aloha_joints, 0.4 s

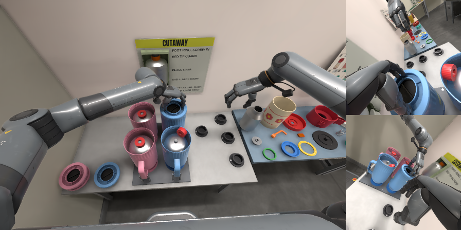R joints 32 73 -32 97 109 -70 -60, 545 -312 378, 0 0 -100, 20 98 0, 52, tips 17 12 124, 27 82 125, 6 81 124, -13 40 67. L joints 58 35 -66 88 73 -49 -10, 602 -32 318, -1 0 -100, -38 93 0, 77, tips 7 -2 122, 28 -93 124, 6 -98 125, -13 -40 67. Torso joints 801. Base. Camera 127 -4 868, 61 -3 -79, -5 -100 0
[1.008, 0.615, -1.144, 1.533, 1.276, -0.850, -0.168, 0.80, 0.007, -0.002, 0.122, 0.028, -0.093, 0.124, 0.006, -0.098, 0.125, -0.013, -0.040, 0.067, 0.554, 1.280, -0.552, 1.691, 1.906, -1.220, -1.039, 0.55, 0.017, 0.012, 0.124, 0.027, 0.082, 0.125, 0.006, 0.081, 0.124, -0.013, 0.040, 0.067, 0.801, 0.000, 0.000, 0.000]

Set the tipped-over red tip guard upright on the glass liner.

[1.028, 0.618, -1.130, 1.532, 1.318, -0.880, -0.217, 0.80, 0.015, 0.000, 0.123, 0.027, -0.092, 0.125, 0.006, -0.093, 0.125, -0.013, -0.040, 0.066, 0.557, 1.276, -0.555, 1.689, 1.902, -1.220, -1.037, 0.55, 0.017, 0.013, 0.124, 0.027, 0.082, 0.125, 0.006, 0.081, 0.124, -0.013, 0.040, 0.067, 0.802, 0.000, 0.000, 0.000]
